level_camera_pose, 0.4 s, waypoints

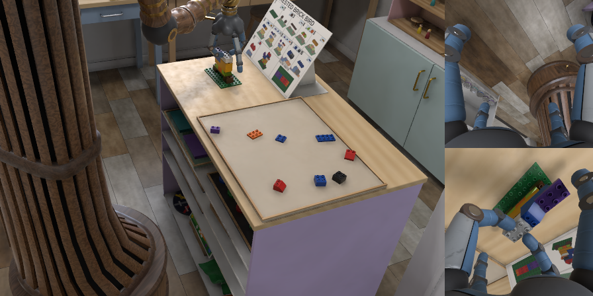R 62 897 1716, 0 100 0, 89 0 45, 24, tips 0 -22 163, 115 0 177, 0 22 163, -116 0 177. L -676 1147 1788, 0 100 0, 86 0 51, 195, tips 0 110 179, 110 0 179, 0 -110 179, -110 0 179. Base. Camera 1787, 3 62 78, 100 -5 0
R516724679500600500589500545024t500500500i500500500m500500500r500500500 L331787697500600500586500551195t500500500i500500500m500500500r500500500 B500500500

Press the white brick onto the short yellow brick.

R516728679499600502589500545010t500517487m500475481
